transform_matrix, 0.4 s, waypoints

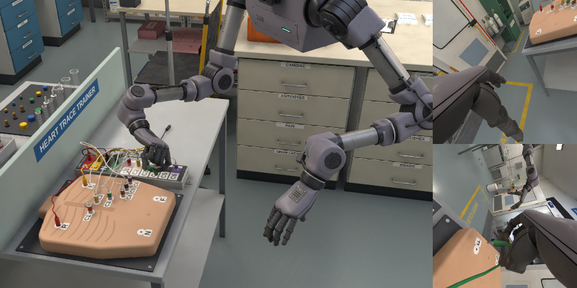R 505 -24 139, 43 49 -76, -52 82 24, 0, tips 14 35 108, 22 55 109, 5 45 63, -12 43 56, -28 40 51. L 328 383 140, 0 0 -100, -100 0 0, 96, tips 15 12 123, 26 -105 124, 5 -106 125, -16 -106 122, -40 -102 103. Base. Camera 1007 1070 1044, -46 -69 -56, -83 56 -1
right matrix: -0.741 -0.518 0.427 0.505 -0.290 0.821 0.492 -0.024 -0.605 0.240 -0.759 0.139; gripper: 0.000; thumb: 0.014 0.035 0.108; index: 0.022 0.055 0.109; middle: 0.005 0.045 0.063; ring: -0.012 0.043 0.056; little: -0.028 0.040 0.051
left matrix: 0.000 -1.000 0.000 0.328 -1.000 0.000 0.001 0.383 -0.001 0.000 -1.000 0.140; gripper: 0.096; thumb: 0.015 0.012 0.123; index: 0.026 -0.105 0.124; middle: 0.005 -0.106 0.125; ring: -0.016 -0.106 0.122; little: -0.040 -0.102 0.103
base: 0.000 0.000 0.000

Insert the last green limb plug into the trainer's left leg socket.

right matrix: -0.708 -0.548 0.445 0.528 -0.297 0.804 0.515 0.008 -0.640 0.233 -0.732 0.111; thumb: 0.017 0.048 0.101; index: 0.021 0.042 0.101; little: -0.027 0.040 0.051
left matrix: 0.000 -1.000 0.000 0.329 -1.000 0.000 0.000 0.383 0.000 0.000 -1.000 0.140
